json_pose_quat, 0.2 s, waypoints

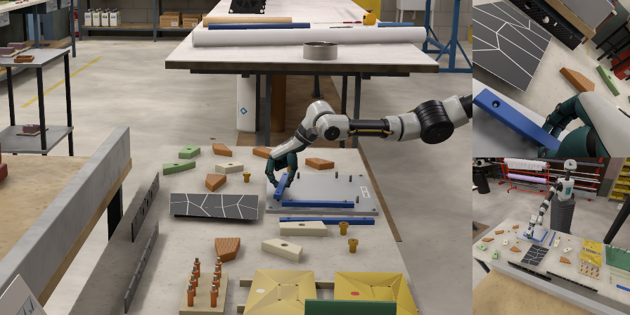R 506 -702 818, -1 0 -100, 62 -79 0, 15, tips 15 32 125, 23 63 125, 7 62 125, -10 43 56, -22 42 51. Base. Camera 2018 762 1473, -65 -71 -27, -74 67 1
{"arm": {"position": [0.506, -0.702, 0.818], "rotation": [0.000, -0.945, -0.327, 0.004], "gripper": 0.015, "thumb": [0.015, 0.032, 0.125], "index": [0.023, 0.063, 0.125], "middle": [0.007, 0.062, 0.125], "ring": [-0.010, 0.043, 0.056], "little": [-0.022, 0.042, 0.051]}, "base": [0.000, 0.000, 0.000]}

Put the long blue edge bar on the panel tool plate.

{"arm": {"position": [0.506, -0.702, 0.808], "rotation": [0.000, -0.946, -0.323, 0.004], "thumb": [0.015, 0.031, 0.125], "index": [0.023, 0.064, 0.125], "middle": [0.007, 0.063, 0.125], "little": [-0.022, 0.042, 0.050]}, "base": [0.000, 0.000, 0.001]}
